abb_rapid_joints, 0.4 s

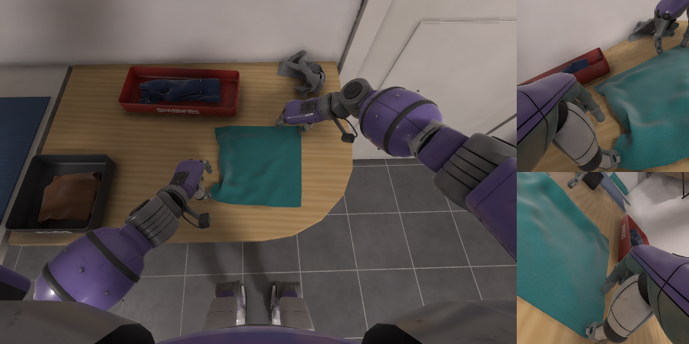R joints 53 26 -62 54 106 -43 -97, 502 -91 21, 22 15 -96, 9 98 17, 28, tips 15 17 124, 15 77 125, 7 44 74, -10 40 66. L joints -4 34 -32 113 -17 -38 62, 329 129 36, 20 -21 -96, -98 0 -21, 28, tips 15 -17 124, 15 -76 125, 6 -44 74, -10 -40 66. Torso joints 517. Base. Head 0 66. Camera 88 0 639, 41 0 -91, 0 -100 0
T_ROB_R: MoveAbsJ [52.7,26.3,-61.8,53.5,106.3,-43.3,-96.8], vmax, fine, tool0;
T_ROB_R: g_MoveTo 28.4;
T_ROB_R: Set_thumb [14.9,16.7,124.3];
T_ROB_R: Set_index [15.3,76.6,125.3];
T_ROB_R: Set_middle [6.7,43.5,74.3];
T_ROB_R: Set_ring [-10.1,40.1,66.1];
T_ROB_L: MoveAbsJ [-4.4,34.0,-32.1,112.9,-17.0,-37.6,62.0], vmax, fine, tool0;
T_ROB_L: g_MoveTo 28.2;
T_ROB_L: Set_thumb [15.2,-16.9,124.1];
T_ROB_L: Set_index [15.1,-76.3,125.2];
T_ROB_L: Set_middle [6.1,-43.8,74.0];
T_ROB_L: Set_ring [-10.0,-39.9,66.2];
Set_torso [516.8];
Set_base [0.0,0.0,0.0];
Set_head [0.0,66.0];

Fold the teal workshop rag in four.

T_ROB_R: MoveAbsJ [52.2,25.4,-61.0,52.0,107.4,-43.8,-98.8], vmax, fine, tool0;
T_ROB_R: g_MoveTo 25.3;
T_ROB_R: Set_thumb [19.8,19.3,124.5];
T_ROB_R: Set_middle [6.6,43.5,74.4];
T_ROB_R: Set_ring [-10.1,40.1,66.2];
T_ROB_L: MoveAbsJ [-3.5,29.7,-32.3,109.6,-21.0,-38.5,64.0], vmax, fine, tool0;
T_ROB_L: g_MoveTo 28.4;
T_ROB_L: Set_thumb [14.8,-16.4,124.1];
T_ROB_L: Set_index [14.3,-75.8,125.2];
T_ROB_L: Set_middle [6.1,-43.2,73.7];
T_ROB_L: Set_ring [-9.9,-40.0,65.6];
Set_base [-0.1,0.2,0.0];
Set_head [0.0,65.9];
